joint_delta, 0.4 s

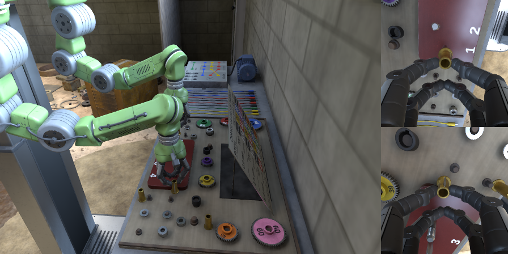R joints -8 -22 75 53 129 135 -67, 474 -141 68, 0 0 -100, -91 -42 0, 12, tips 18 -15 146, 18 13 145, -18 4 146, -18 -7 146. L joints -12 -24 82 58 115 154 132, 456 113 128, 0 -1 -100, -100 -8 0, 13, tips 18 15 146, 18 -14 146, -18 -6 145, -18 6 145. Torso joints 760. Base. Camera 625 -765 656, -11 84 -53, 99 11 -4

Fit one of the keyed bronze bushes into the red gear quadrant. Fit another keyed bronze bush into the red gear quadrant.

R500495534488476534476488t500515494i500479490m500477487r500521489 L500500500500500500500487t500493497i499510496m500509496r500491496 B500500500
